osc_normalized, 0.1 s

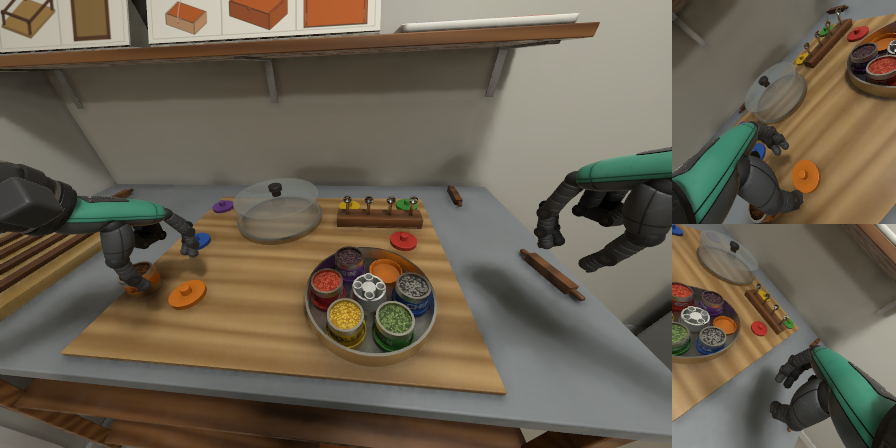R 472 -238 145, 1 0 -100, 94 34 1, 25, tips 15 27 124, 24 66 126, 6 67 125, -10 40 66, -21 39 60. L 466 300 90, 0 0 -100, -97 26 0, 59, tips 15 -10 125, 24 -84 125, 6 -84 125, -10 -40 66, -22 -39 59. Base. Camera 249 10 329, 81 10 -58, 10 -99 -4

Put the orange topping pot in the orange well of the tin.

[0.000, 0.000, 0.000, 0.000, 0.000, 0.000, 0.48, 0.000, 0.000, 0.000, 0.000, 0.000, 0.000, 0.000, 0.000, 0.000, 0.000, 0.000, 0.000, 0.000, 0.000, 0.000, 0.019, 0.134, -0.003, 0.006, 0.003, 0.033, -0.24, 0.000, 0.000, 0.000, 0.000, 0.000, 0.000, 0.000, 0.000, 0.000, 0.000, 0.000, 0.000, 0.000, 0.000, 0.000, 0.000, 0.000, 0.000]
